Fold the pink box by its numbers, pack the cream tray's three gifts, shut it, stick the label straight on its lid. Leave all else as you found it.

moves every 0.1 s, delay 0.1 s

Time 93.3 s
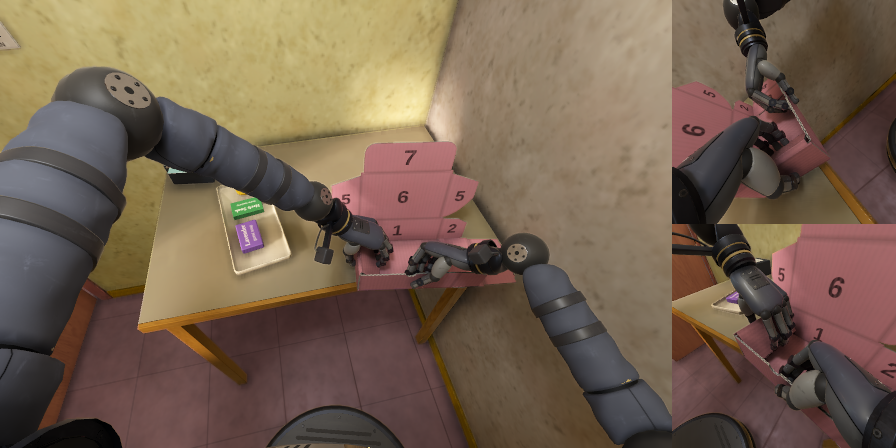C553 R543653327449580469455506589000t514540624i520555626m504552624r489547619l473549609e603621246 L518653339504600501400504497043t517480624i522423625m505422625r488424622l473429610e440550322 E503552

L490513504r500501500
L491513504500499501500
L492512503500499500500r500501500
Rt498531484m501492496 L492512503500498499500
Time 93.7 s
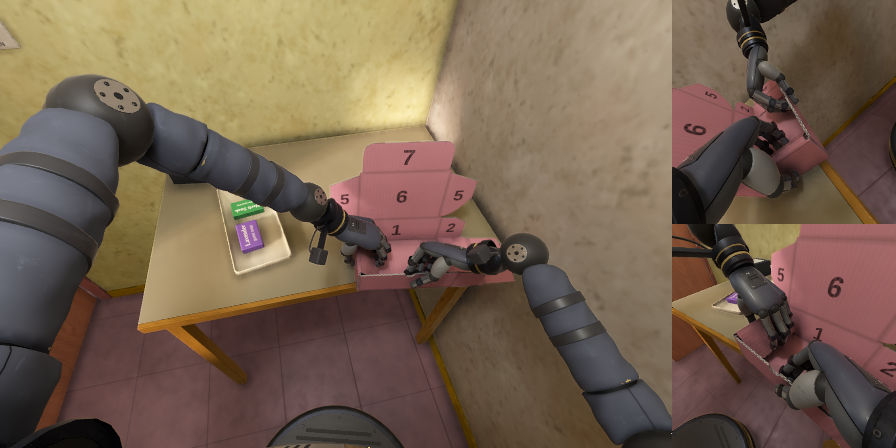C553 R543653326449580469455506589000t514540624i520555626m504552624r489547619l473549609e603621246 L517654339507600501400507497043t517479624i522421625m504421625r488423622l473429610e437552321 E503552

L492512503500498497500r500501500
L492512503500499495500
L492512503500499494500
L492511503500499493500e475530492
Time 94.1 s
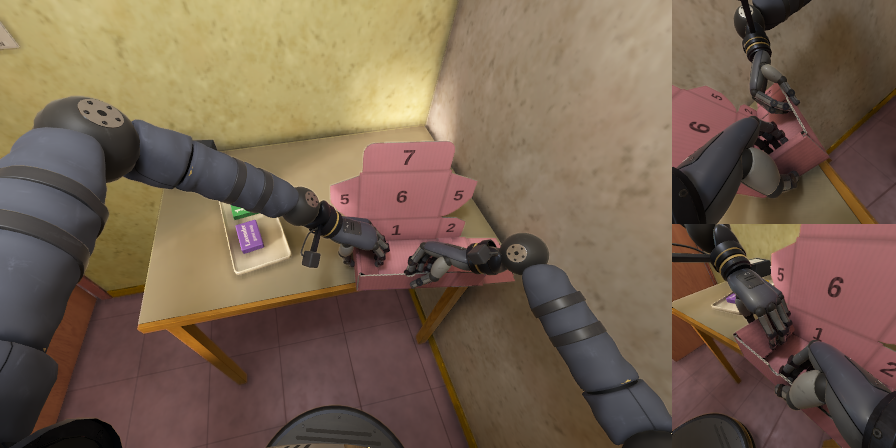C553 R543653326449580469455506589000t514540624i520555626m504552624r489547619l473549609e603621245 L517654339516599501401516497043t516478624i522421625m504420625r488423622l473429610e429559320 E503552

L492510503500498493500e477530491
L493510503500498493500e480527490
L494509504e488519493
L495508504501499501500e499504499
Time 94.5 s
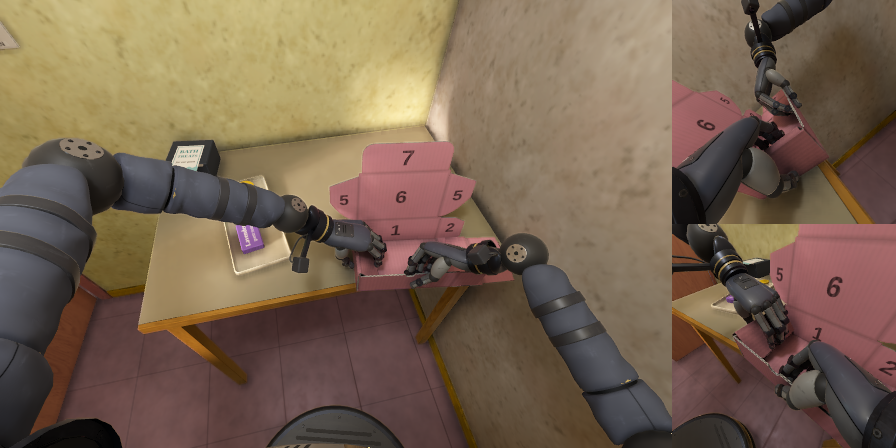C553 R543653326449581469455506589000t514540624i520555626m505552624r489547619l473549609e604621245 L517655339526597501403526497043t516478624i522421625m504420626r488422622l473428610e422569316 E503552

Ri499476487 L496507503500498505500e510491505
L497507503500498507500e515485507
L496507504500498507500e512488505
Lr500501500e508494503
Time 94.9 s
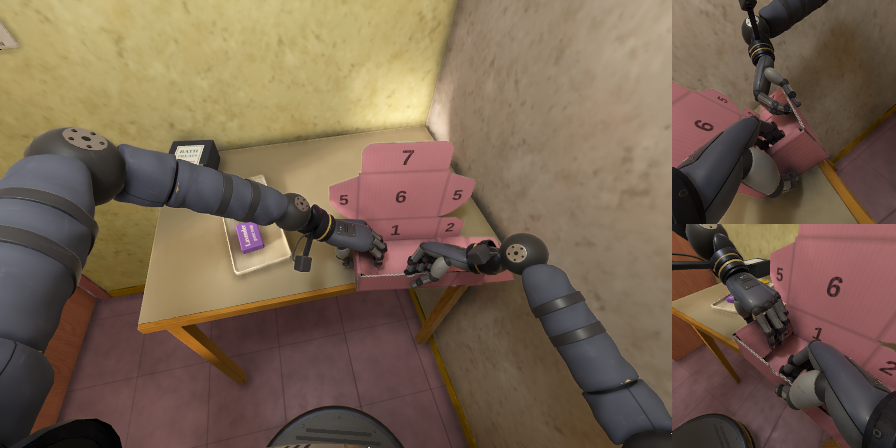C553 R543653326449580469455506589000t514540624i520555625m505552624r489547619l473549609e603621245 L517655339521598501402521497043t516479624i522421625m504421625r488423622l473428610e424564318 E503552

hold
L495508504500499502500
Rt497530485
hold
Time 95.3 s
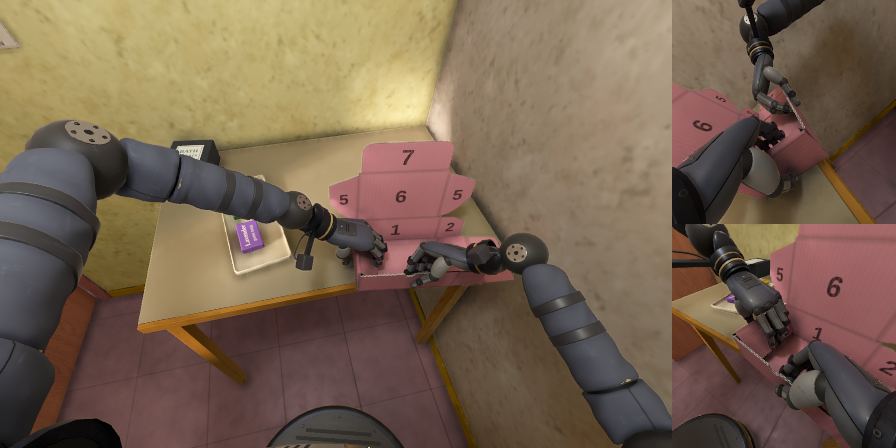C553 R543653326449581469455506589000t513540624i520555625m505552624r489547619l473549609e604621245 L516654339519598501402519498043t516478624i522421625m504421625r488423622l473428610e426562318 E503552

L497506503500498503500t500498500i499505500m500503500
L499502503500498505500t500499500i500501500m500501500r500501500
L501498503500498506500t500501500i500499500m500499500r500498500l500498500
L503495502500497506500t500502500i500498500m500498500
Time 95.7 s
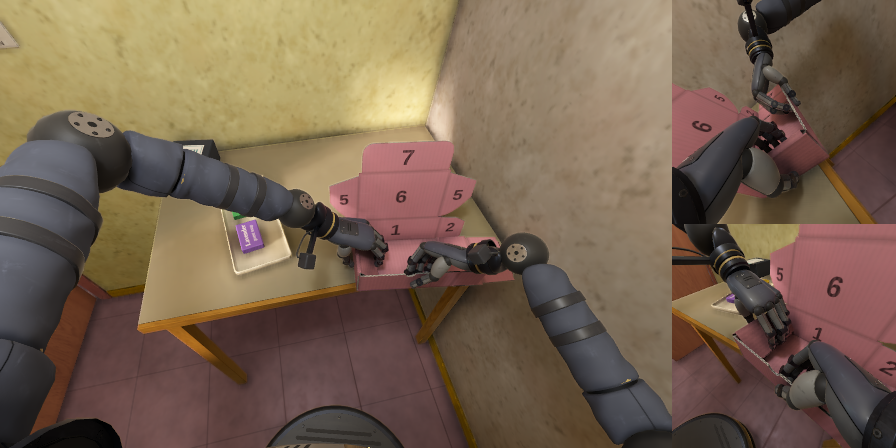C553 R543653326450581469455506589000t513540624i520555625m505552624r489547619l473549609e604621245 L517654339516599501401516497044t516479624i522420625m505420626r488422622l473428610e428560319 E503552

L505492502500498505500m500499500
L507490500500499505500
L507490500500498504500t499498499i498501500r500503500l500495499
L506491500500499504500t499489498i498504500m499502499
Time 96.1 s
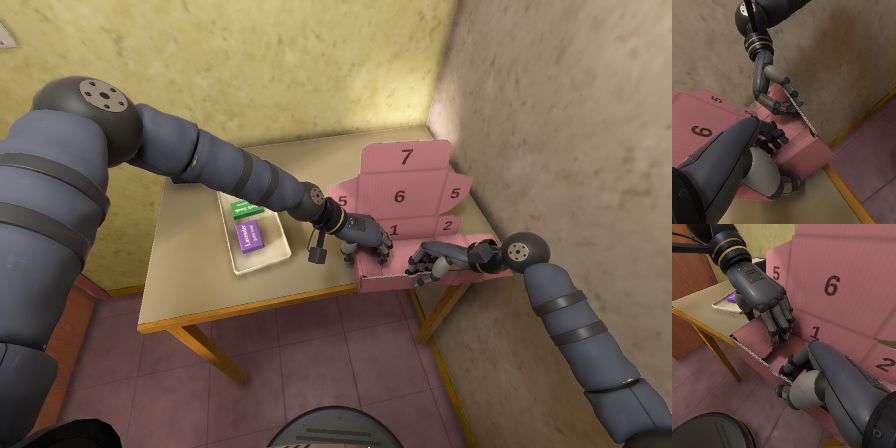C553 R544652326450580468454506589000t513539624i520554625m505552623r489547619l473549609e604621245 L519650339508600501401508494052t516486625i522418625m505418626r488421622l473425609e437549321 E503552

L506493500500499504500t500479497i499508500m499505499
L506496500500499503500t501469493i500512499m500507499
L506498500500500503500t503460487i500515497m500509498
L506499499t504461487i500513498
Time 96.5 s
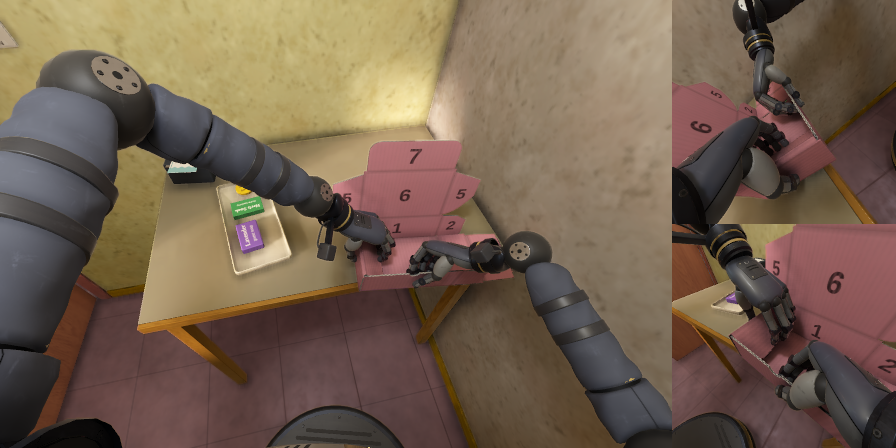C553 R545652326450580469455506589000t512539624i520554625m505551623r489547619l473549609e604621245 L519649339502600501400502493040t515480624i521425625m504424625r488424622l473422609e443544320 E503552

L505500498499500501500t505461486i499515497m500508498r500504500l500504500
L504501498499500501500
L503502499500500501500
L502502499500500501500i500514497r500505499
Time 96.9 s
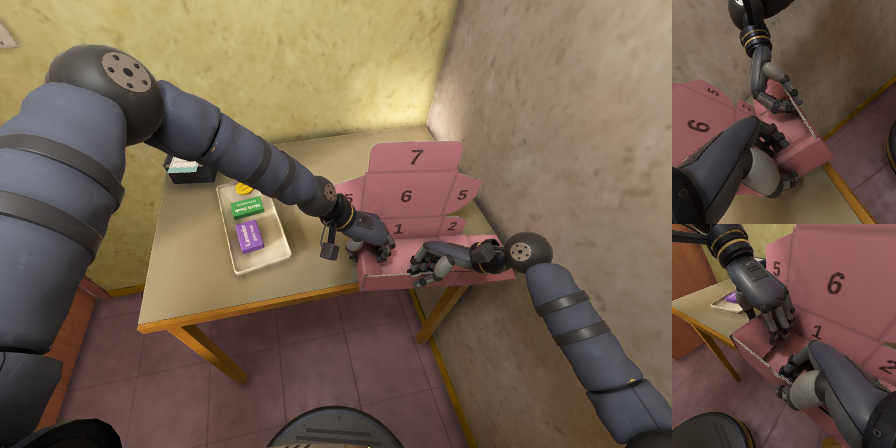C553 R545652326450580468455507589000t512539624i520554625m505551623r489547619l473549609e604621245 L519650339500600501400500493038t515478624i521426625m504425624r488426622l473425609e445544321 E503552

L501503498500500501500
L501504499500500501500
L500504499499500502500
L500504499
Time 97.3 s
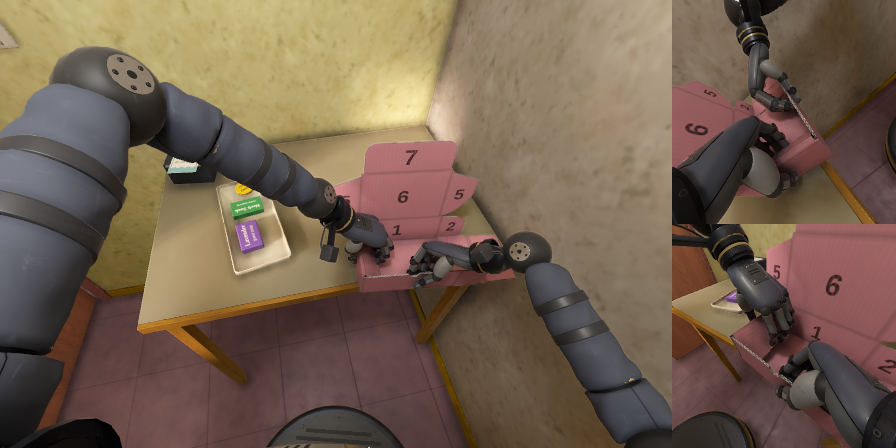C553 R544652326450580468454507589000t512539624i520554625m505551623r489547619l473549609e604621245 L518652339499600500400499493037t515478624i521426625m504425624r488428621l473426609e446544321 E503552

L500504499500500502500r500502500
L500504499
L500503499
Lr500501500
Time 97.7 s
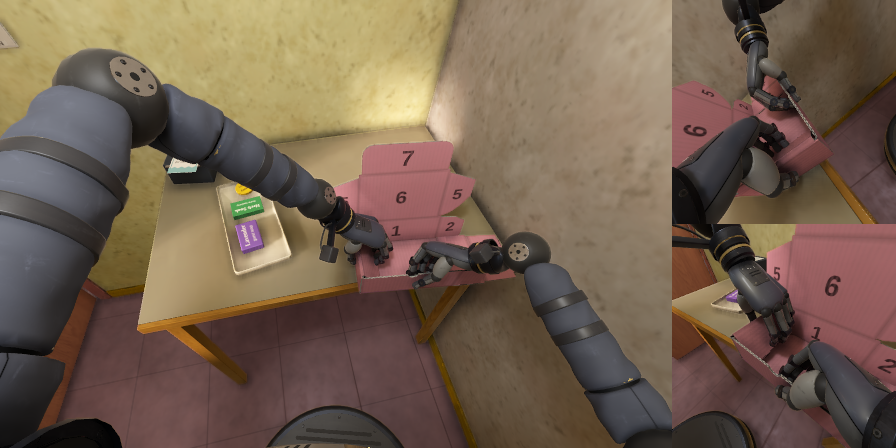C553 R544653326450581468454507589000t512539624i520554625m505551623r489547619l473549609e604621245 L518652339499600501400499493037t515478624i521426625m504425624r488428622l473426609e445545321 E503552

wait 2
R495500499t498529487i499480491m500494497r499501500
R492500499500499501500t497521491i500484493m500496498r499502501l499501500
R487499498501499501500t498515494i500488495m500498499
R482499498t499513496i498491497m500499500r500502501
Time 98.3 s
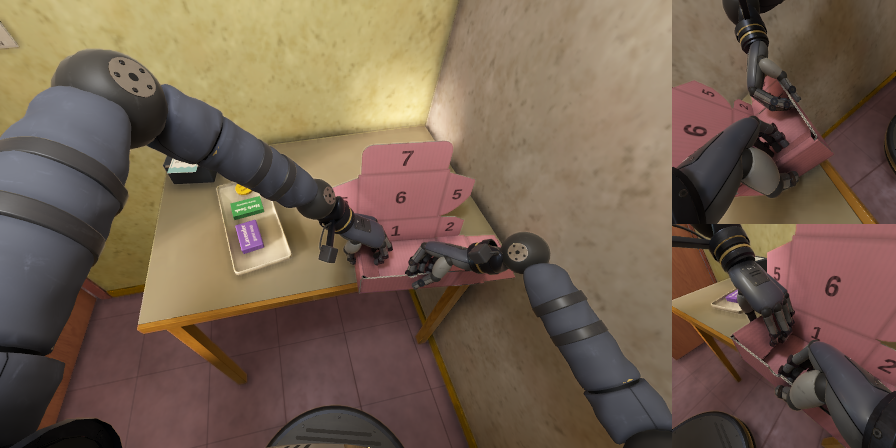C553 R543653326450581469455507589000t513538624i523553625m504550623r488548620l473550609e604621245 L518652339499600501400499493037t515478625i521427625m504425624r488428622l473426609e445545321 E503552

R479498497501498502500t499512496i497494498m500502501
R477498497501498502500t503512497i499497499m500503502 Lt508461486i500511498
R476499498t504511497i500498499r500501501 L505502497t507460486i499512497
R476499499501499502500t503511498m500502501
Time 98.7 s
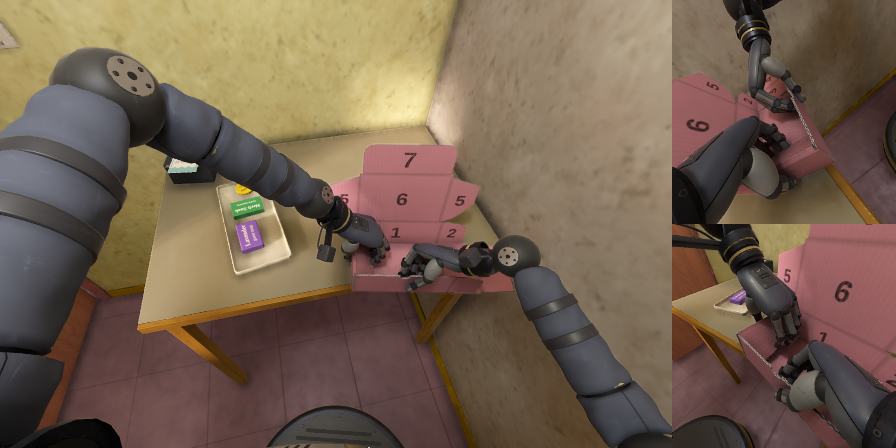C553 R538653325450581470455505589004t513533625i520552625m504552624r488549621l473550609e601623245 L516652340497600501400498494038t510482625i521431624m504427624r488428622l473426609e445544321 E503552

R476498499i500499500 Lt509458486r500502499
R475498498501498501500t501512497l500501500
R478499499t501513497i501500500
R481499500t501513497 Li500505499r500502500
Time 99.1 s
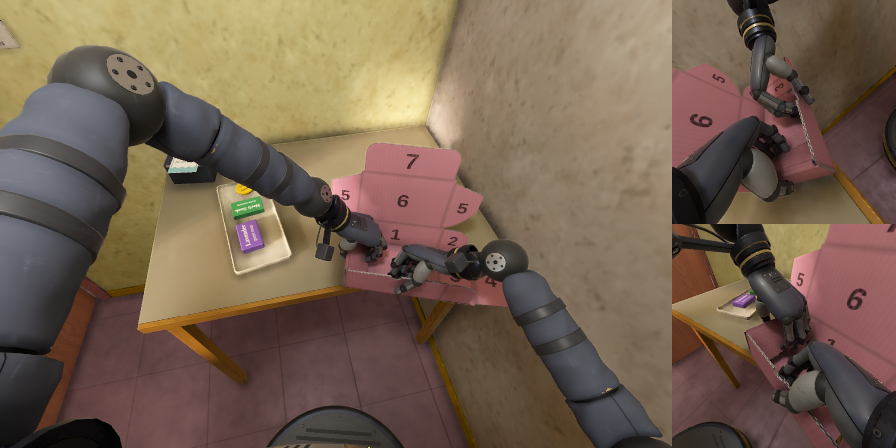C553 R532652324450582474455501589008t515529626i520552624m504553625r488550621l473551609e599624244 L515653341497600501400497493039t503487624i521437623m504430623r488429621l473426609e445544321 E503552

R484499501t500514498m500501500
Rl500501500 Lm500502500
Rt500513498
Lr500501500
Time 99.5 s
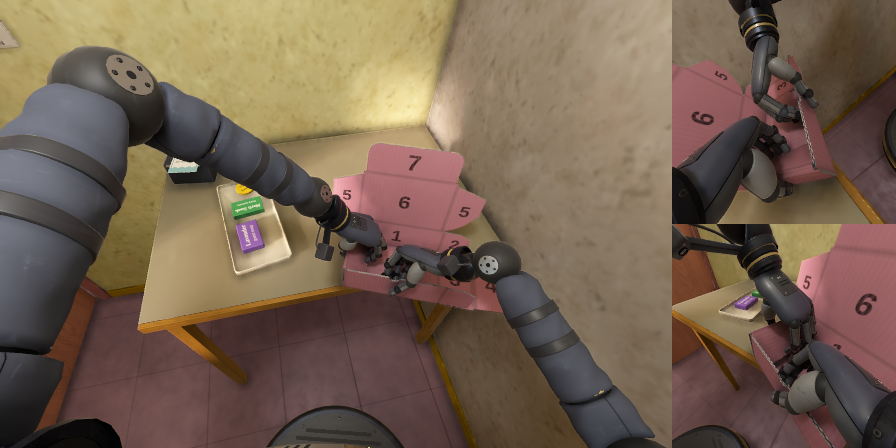C553 R530652324450582474456501590010t515529626i520553624m504554625r488550621l473552609e599625244 L516653340497600501400497493039t502487624i521437623m504430623r488429621l473426609e445544321 E503552

hold
R492500501t500516497i500498500m500499500l500501500
R498500501t502527492i500492498m500496499r500498499
R505500502t504539485i500486495m500493497r500497499l500499500
R510500503t504542480i499482491m500492496r500496498l500499500
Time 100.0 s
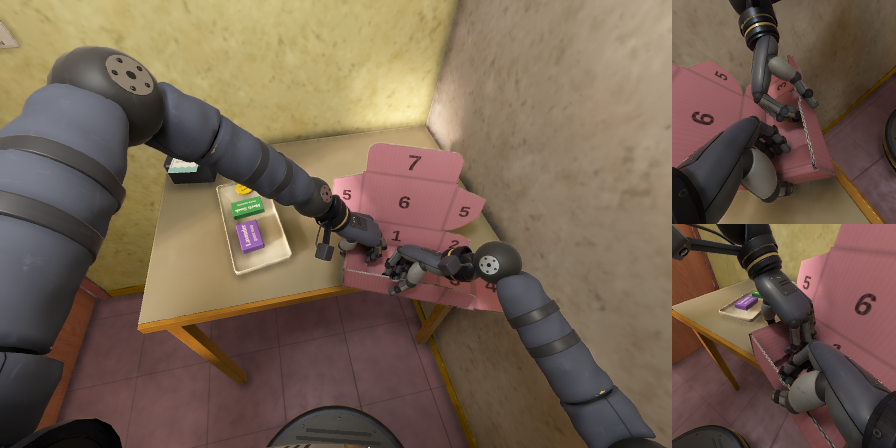C553 R531652324449582474455501590006t516532625i520553625m504553625r488550621l473553609e599624244 L516652340497600501400497493039t503487624i521436623m504430623r488429621l473426609e445544321 E503552

R512500502i499481491m500495497
R511499502t501536482 Lm500504499
R510499502t500527488i498485494 Lt509459487i500510498m500506499r500503499
R507499502t501509497i501494498m500498499 Lt507462487i499513496m500508498r500505499
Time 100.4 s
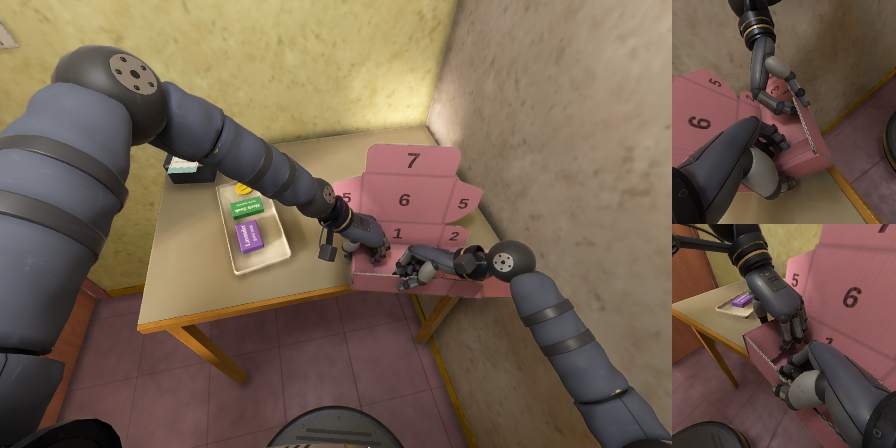C553 R538652325449582473455502589000t517539624i519554625m504548622r488546619l473552609e602622243 L517652340497600501400497493037t510480624i521430624m504426624r488428622l473426609e446544321 E503552

R504499501t502498500i502500500m500499499r500501500l500501500 L502502497499500501500t505464487i499515496
R502499501501500500500t501497500i501502500m500501500r500503500l500502500
R501499500502501500500t501497500i501504500m500503500r500505501l500504500 Lt503464488
R500500499504503500500t500497500i501505500m500504500r500505501l500505500
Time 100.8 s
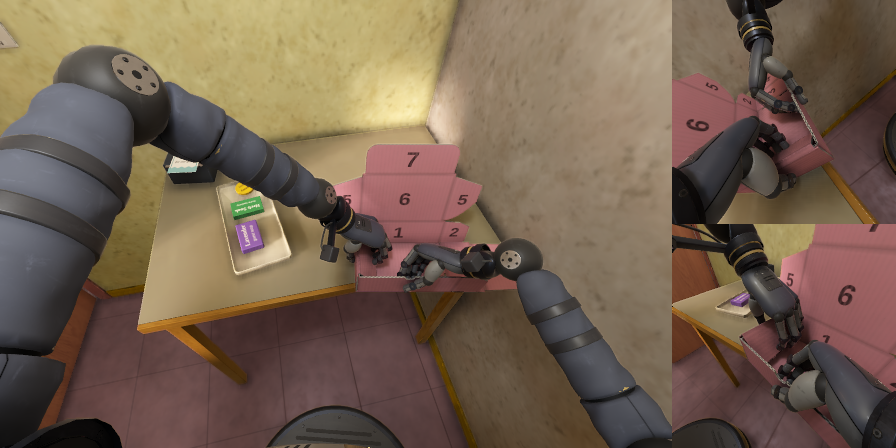C553 R539652325449582473455501589003t519534625i523556626m504549622r488548619l473553609e603622242 L518652339498600500400498493036t511479624i520429624m503426624r487428621l473426609e446544321 E503552

R500500499505505500500t499489500i500511500m500513502r500516501l500511500
R500500498506506500500t497489499i499510500m500514503r500515501l499512501 Lt501465488r501504499
R501499498506507500500t496490499m500513503r500512501l499511500
R501500497506506500500t497497500i499502500r500506501
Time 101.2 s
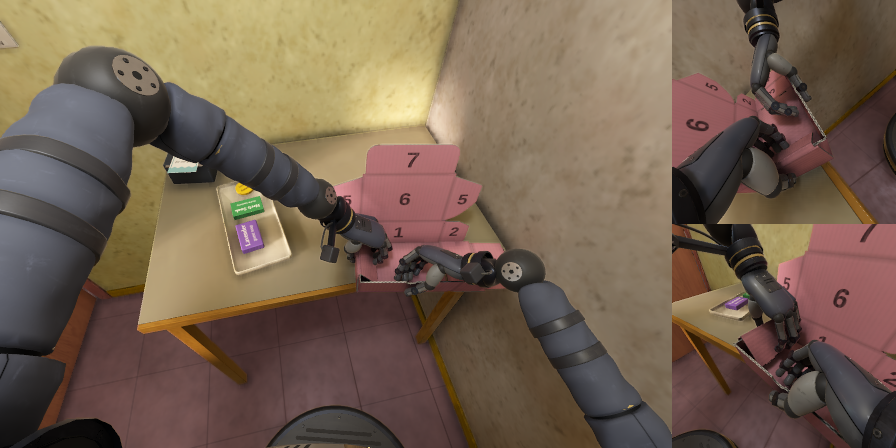C553 R539652324448583482460495592023t517525625i523566626m504560624r488562621l473564609e603623237 L518652339498600500400498493036t511478624i520429624m503426624r488428621l473426609e446544321 E503552

R500500497506506500500t499503501i499500500l500503500 Lt500465488i500516496
R500500498504505500500t500505500
R500500498503503500500m500501500 Lt499465487m501509497
hold
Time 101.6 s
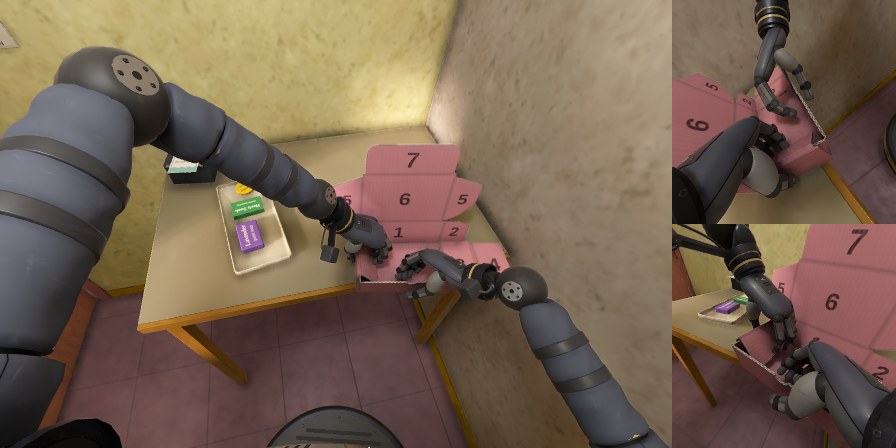C553 R539652324446584494469487594027t515525624i521568626m504567625r488568622l472571609e602624230 L518652339498600500400498493036t510478624i521429624m503426624r488428621l473426609e446544321 E503552

Lt498466487
hold
hold
R490500499499502500500t500502500i500498500m500499500r500497500l500497500 Lt497466488m501509498r501505499
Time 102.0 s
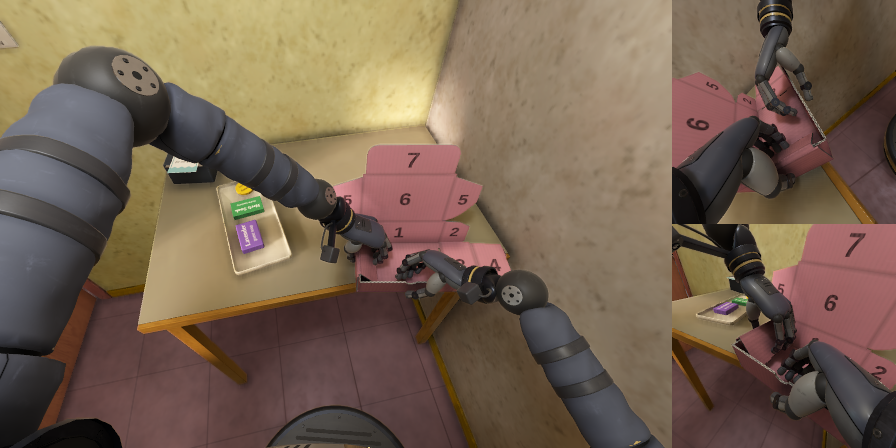C553 R539652324446584495469486594027t515526624i521568626m504568625r488568622l472571609e601624229 L518652339498600500400498492036t509478624i521429624m504426624r488428621l473426609e446544321 E503552

R480499498498504499500t501510498i500494499m500497499
R476499497497504499500t500502500i500498500m500499500r500498500
R478498498497504500500t501509498i500494499m500497500r500495500l500494500
R482499499498503500500t499499501i500498500r500497500l500496500
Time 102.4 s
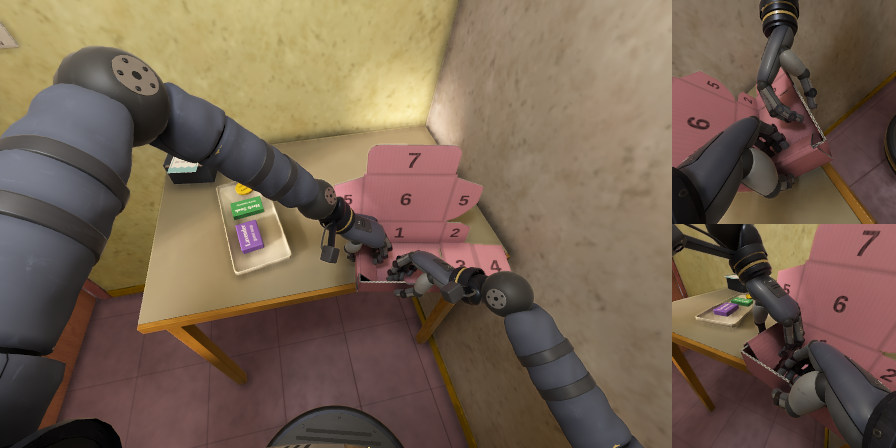C553 R533652323447585495473489596018t516532623i521564625m504566625r488565622l472568609e596627229 L518652339498600501400498492035t508478624i521429624m504425624r488427621l473426609e446544321 E503552

R487500499498501500500t499500501i500496500m500495500r500495500l500495500 Lt497466488r500505499
R493500499499499500500t499500501i500497500m500495500r500495500l500495500
R496501500499498500500t500503500i500496500m500495500r500495500l500495500
R498502500499497500500t500504500i500496500m500495500r500495500l500494500
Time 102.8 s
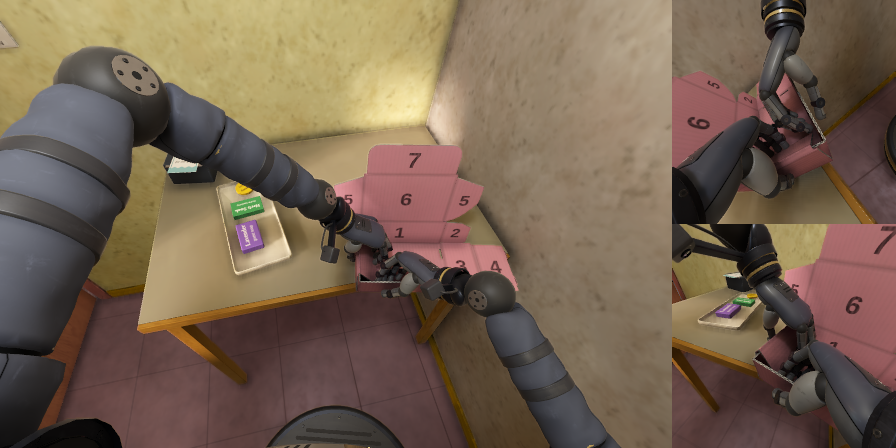C553 R527651322447584494475491596012t515533624i521559625m504560625r488558622l472560609e592629231 L518652339498600501400498492035t508478624i520429624m504426624r488427621l473426609e446544321 E503552

R499501501t500504500i500496500m500495500r500495500l500494500
R499501501499498500500t500503500i500501500m500495500r500495500l500495500
R498501500499497500500t500504500m500495500
R498501500t500504500m500496500
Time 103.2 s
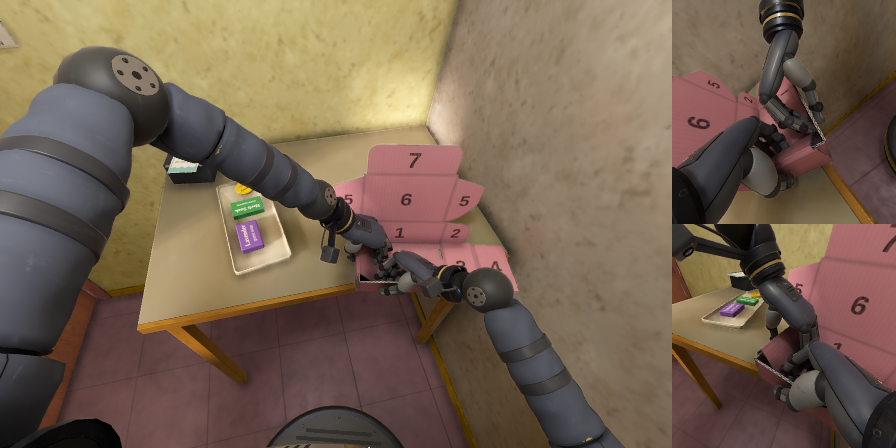C553 R526652322447584491472493596003t515537624i521557625m504554625r488552622l472554609e593628233 L518652339498600501400498492035t507478624i520430624m504426624r488427621l473426609e446544321 E503552

Rt500504500m500499500
Rt501508497i500496499m501497499r500499500l500499500
R499500500499499500500t502521491i499489496m501494497
R499500502497498501500t504532483i499483493m501490494 Lt497466488
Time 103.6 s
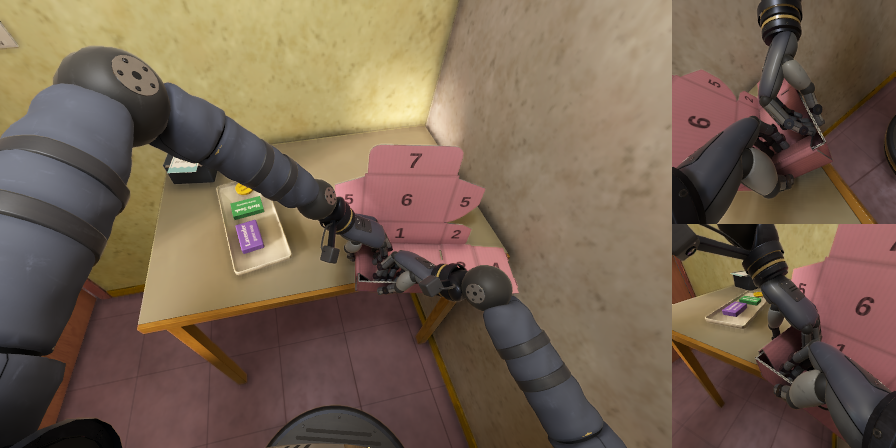C553 R526652322447584490470493595000t515540624i521557625m504553626r488551622l472553609e593628234 L518652339498600501400498492035t507478624i520430624m504426624r488427621l473426609e446544321 E503552

R500500503495498501500t504532483i499483493m501489494e498500510
R500500503494498500500m500488494r500499500l500499500
R500499503494498500500m500488494 L501502498
R500499502495498500500i498483492
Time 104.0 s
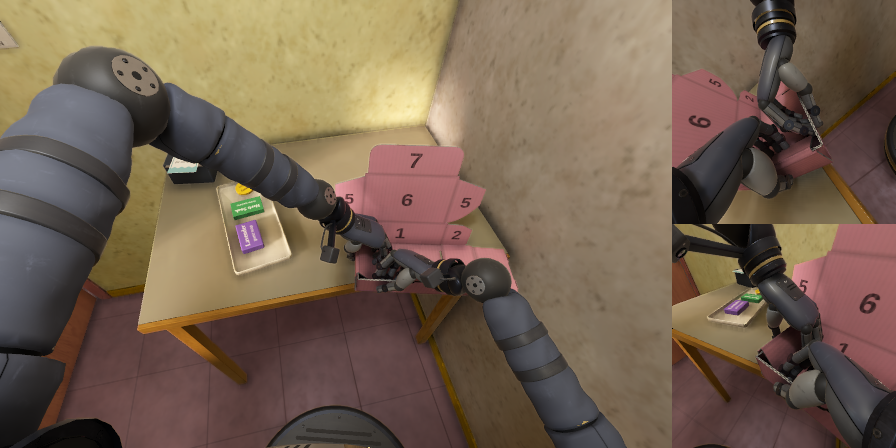C553 R525652323447583483468498595000t517541624i522556625m504553625r488550622l472552609e592629237 L518652339498600501400498492035t506478624i520430624m504426624r488427621l473426609e446544321 E503552

R500500501497498500500
hold
hold
R499500500499499500500 L500500499500503494500t499474492i501511497m501507498r501504499
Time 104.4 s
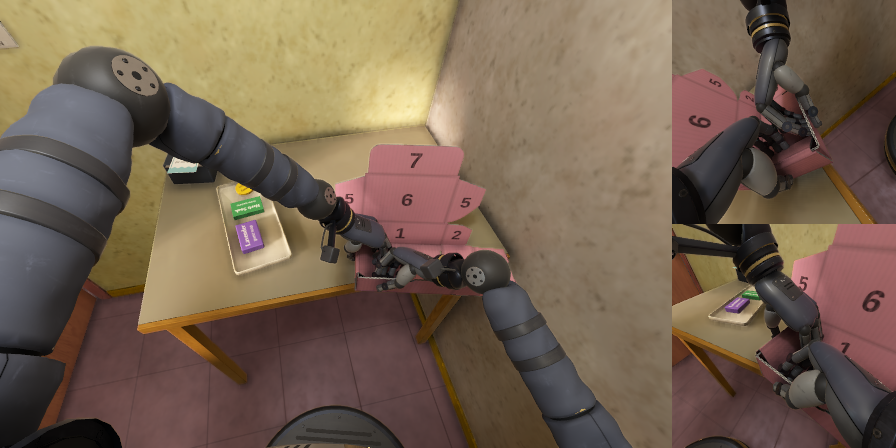C553 R526652324447582479467502594000t518541624i523556625m505552625r488550622l472551609e592628240 L518652339498600500400498492035t506478624i520430624m504426624r488427621l473426609e446544321 E503552

L499498501499504486500t499491498i500504499m500502499r500501500
L497496502499504482500t500501500i500499500m500499500r500499500l500499500
L497495503500503481500t500503500i499498500m499496500r500497500l500497500
Rt500532482 L498494503500501480500t500503500i500496500m500495501r500496500l500496500
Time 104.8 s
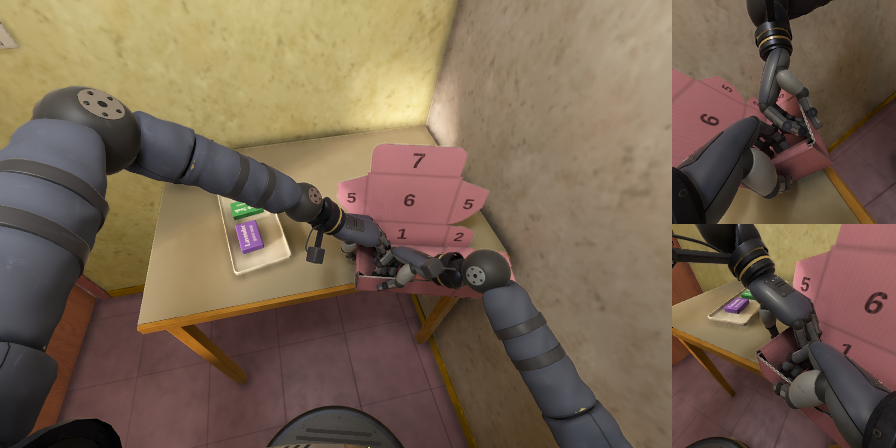C553 R526652324447582479467502594000t518541624i523556625m505552625r488550622l472551609e593628240 L518651339519598499402519496037t506480624i520430624m505426624r488427621l473425609e426561318 E503552

L498494502499500481500t500500499i500498500m500498500r500498500l500498500
L497494502499499481500t501504500i500494501m500494501r500495500l500495500
L498494502499498481500t505508500i500491501m500491501r500493500l500493500
L497495501498496481500t508506500m500494501
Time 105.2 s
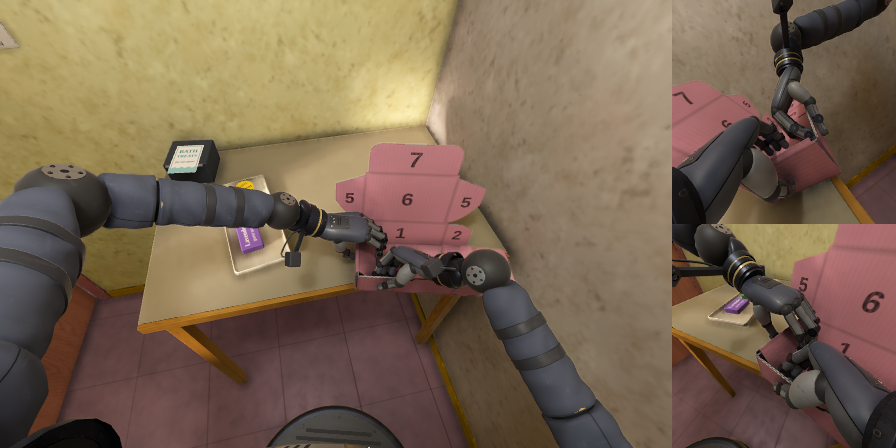C553 R526652324447582479467502594000t518541624i523555625m505552625r488550622l472551609e592628240 L518648340546589499411546495051t508488624i520424625m504420625r488421621l473419609e413581308 E503552

L497495501497494481500t508502500i501496500m499500500r499497500
L497496501496493482500t507498500m500502500
L497496501496493483500t506500500i500495500m500497500r500496500l500498501
L498496501495491485500t506499500i500495500r500496500
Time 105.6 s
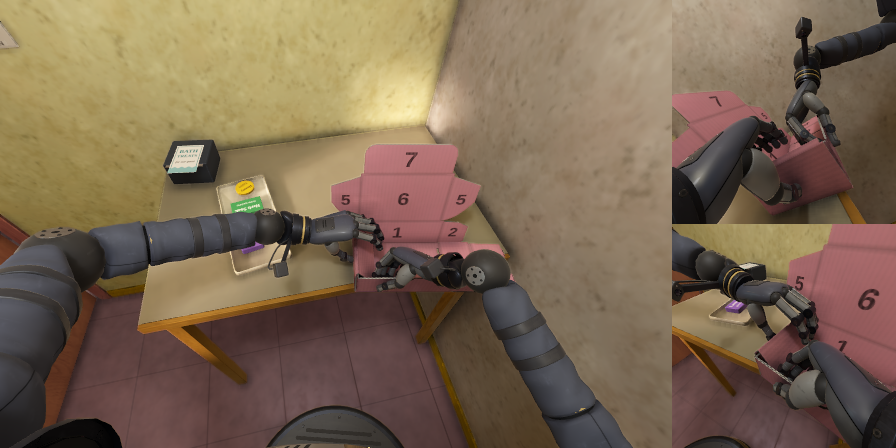C553 R526652323447582479466503594000t517541624i524555624m505552625r488550622l472551609e592628240 L517646341568574500427567486063t514496624i521418625m504417625r487417621l473415609e408597297 E503552

L498497502493488488500t505498500m500497500
L498498502491487490500t505496500l500498500
L499498502490486491500t504495501
L500498502490485492500t504495501
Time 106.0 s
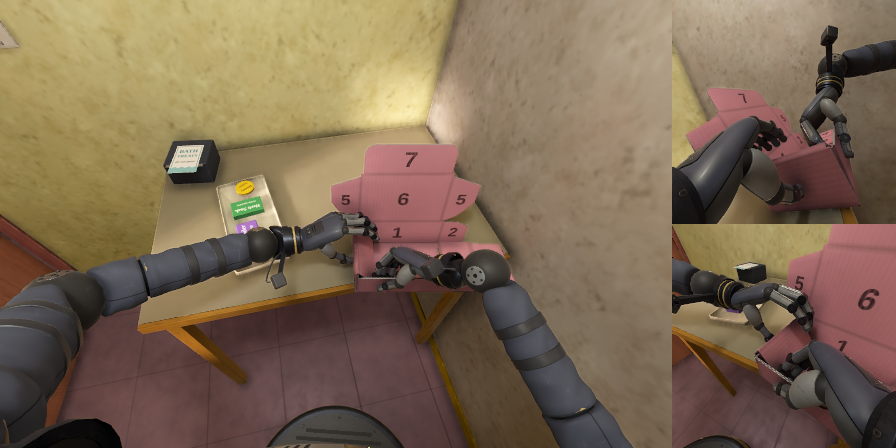C553 R526652323447582479466503594000t517541624i524555624m505552625r488550622l472551609e592628240 L515645343578562507443576467068t516497624i521414625m504413625r487413621l473412609e406607287 E503552

L500498501490485492500t504493501
L500498501490485492500
L500499501489485491500t504494500i500498500m500498500r500498500l500498499
L499499501488486491500
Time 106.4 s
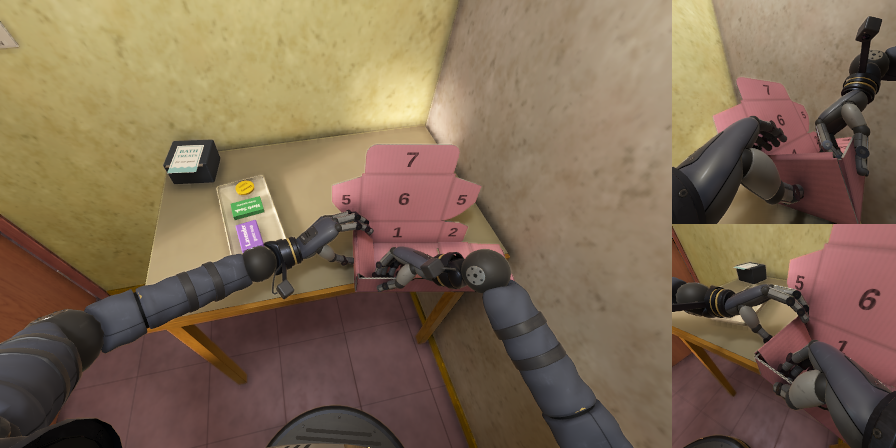C553 R526652323447582479466503594000t517541624i524555624m505552625r488550622l472551609e593628240 L514644345582555517462574445069t514497624i521413625m504413625r487413621l473411609e407616275 E503552

L499499501488487491500t505493501r500498500
L500500502487488491500t506493501l499500500
L500501503486488492500l499498500
L500501502486489491500l499500500
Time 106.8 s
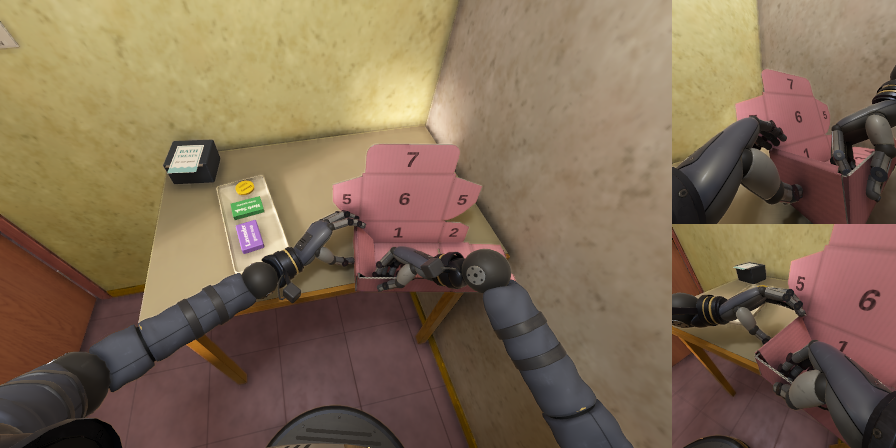C553 R526652324447582479466503594000t517541624i523555624m505552625r488550622l472551609e593628240 L512645346584549523480568429069t514496624i521412625m504412625r487411621l473409608e410622266 E503552

L499501502486489491500l500501500
L499502501485489491500t507494500l500501500
L500502501485489491500l501502501
L500503502485489491500
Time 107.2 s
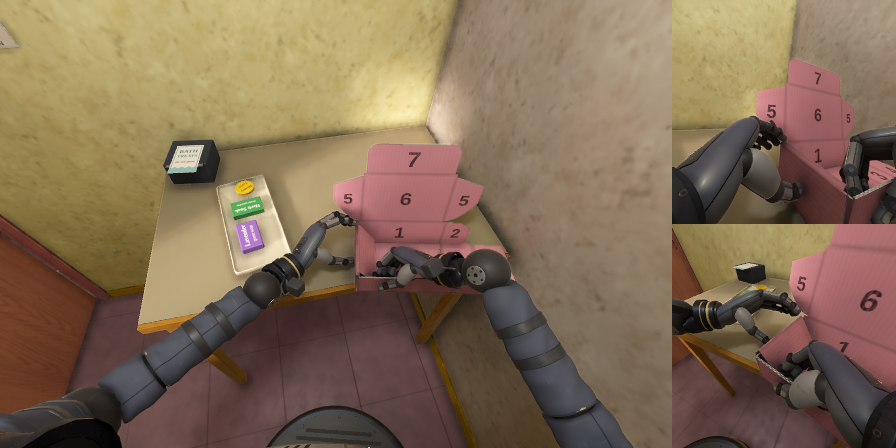C553 R526652324447582479467503594000t517541624i523555624m505552625r488550622l472551609e593628240 L509647347585544528502550414067t515493624i521412625m504412625r487411621l472410608e417629253 E503552

L501502502485490491500t506500500i500496500m500496500r500497500l500497499
L501502503485492492500t506505501i500493500m500493500r500494500l499493497
L502503505484494492500t506507501
L503503506484496493500t506507500e512503500
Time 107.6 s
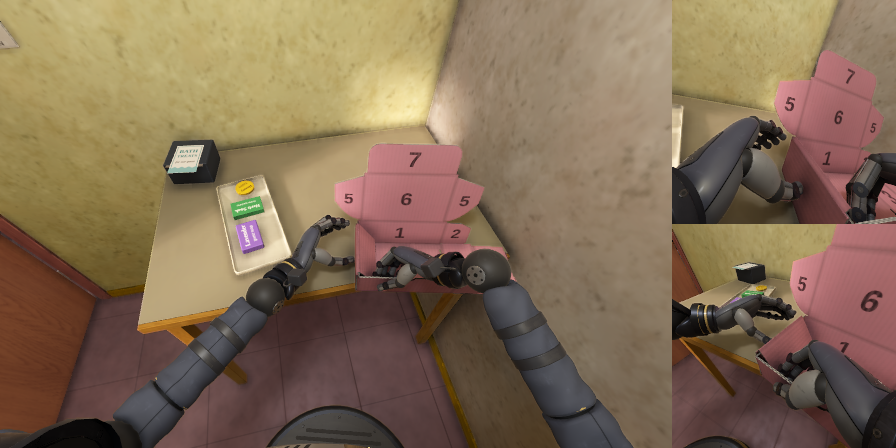C553 R526652324447582479467503594000t517541624i523555624m505552625r488550622l472551609e592628240 L507649349586542530518530406074t516496625i521406625m504406625r487407622l473408608e425633247 E503552

L503503505485497494500t506508499i500498500m500497500r500497500l499495498e508501504
L505502505489499495500t505512499i500494500m500494500r500493500l500494497
L506500505494502496500t505512498l499493497
L508499505497505498500t505511498
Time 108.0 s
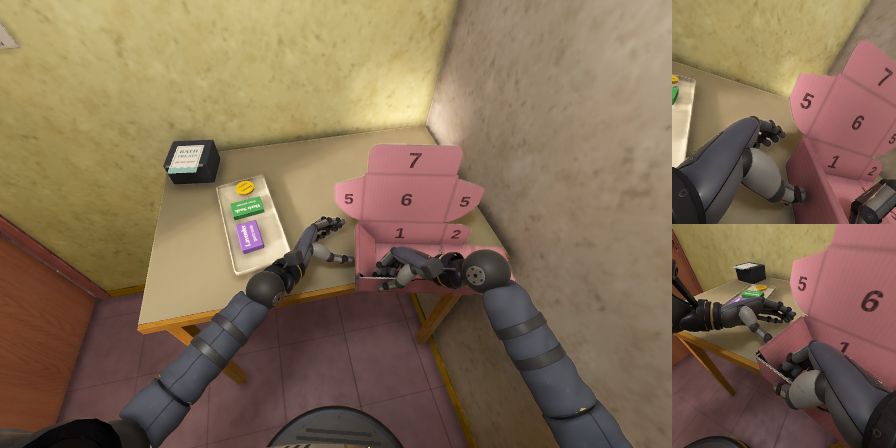C553 R526652324447582479467503594000t517541624i523555624m505552625r488550622l472551609e592628240 L506651351588540525523512403085t516502625i521402625m504402625r487402622l473404607e425632248 E503552

L508499505498506499500l499496498
L507499504498505499500t505505499
Rt500532483i496485493m500489493 L506499502498504499500t504502499
Lt504500500
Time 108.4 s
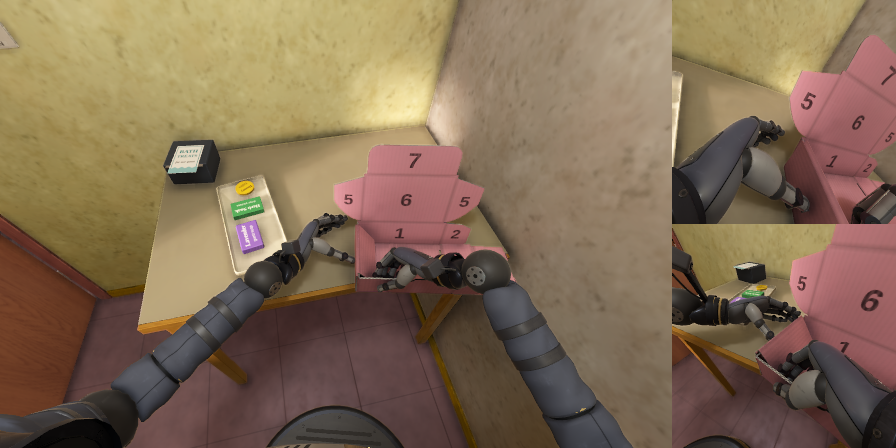C553 R526652323447582479467503594000t517541624i523555624m505552625r488550622l472551609e592628240 L507651353590540517515508401096t517512623i521399625m504399625r487399622l472401605e418628259 E503552

Lt503499500
Ri501485494m502487493
Lt502498501
L506498500500501500500t500495502i500502500m500501500r500502500l499500500
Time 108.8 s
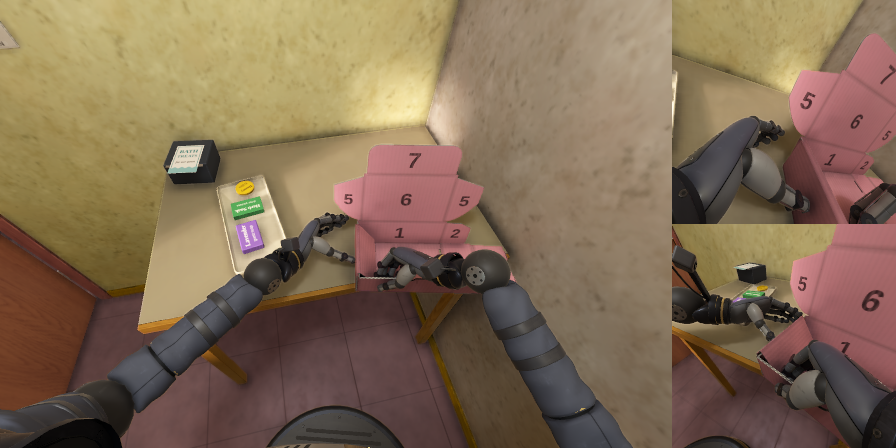C553 R526652324447582479466503594000t515541623i519555624m504553625r488550622l472551609e592628240 L507651353590540516514507401096t517511623i521399625m504399625r487399622l472401605e417628260 E503552

L510497500500508500500t499490502i500503500m500502500l499500500
L513498500500515500500t499484503i500506502m500504501r500502500l500499500
L512500501500516500500t501475503i500510502m500506501
L510501501500514500500t502475502i500511502m500506501
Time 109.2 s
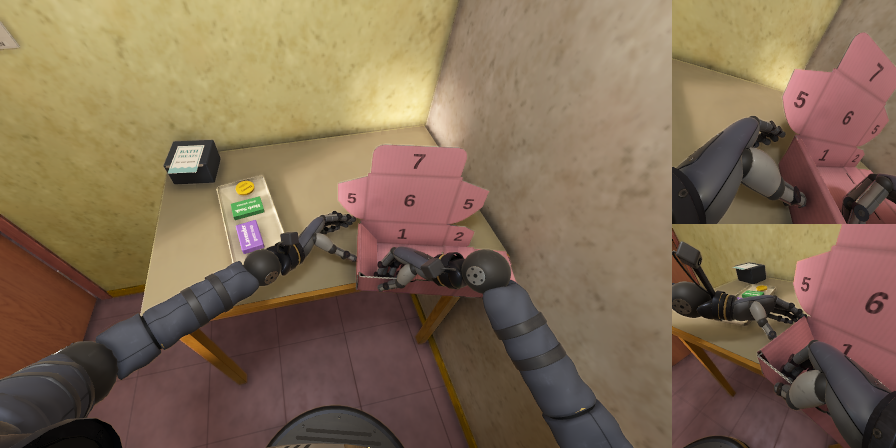C553 R526652324447582479467502594000t516541623i520556625m504553625r488550622l472551609e593628240 L511650352592540500496508400081t513500626i521406627m504403626r487401621l472401605e408615278 E503552

L509501501500513501500t502484501i500505500m500503500
L509500500500514501500t503514498i500491498m500496499e506453550
Rt500531483i500484493 L508500500499513501500t503509498i500496498m500504499r500508500l500503502
L506500498499509501500t503502498i500493499m500504500r500512500l500507503
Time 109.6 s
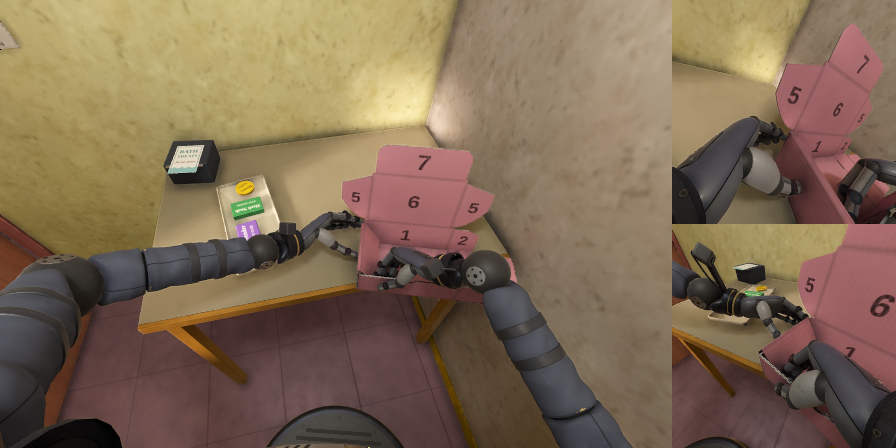C553 R526652324447582479467502594000t516541623i520555624m504552625r488550622l472551609e592628239 L514651352590540482477508403078t513498626i521406626m504405625r487403622l472401605e408595298 E503552

L503500496500505501500t502495499i500496499m500505500r500505500l500509504
L502500495t502498500m500504500r500504500
L502500496500501500500t502497500i500501500m500501500r500501500l500501500
L503500495t503482500i500510502m500505500r500501500l500499500
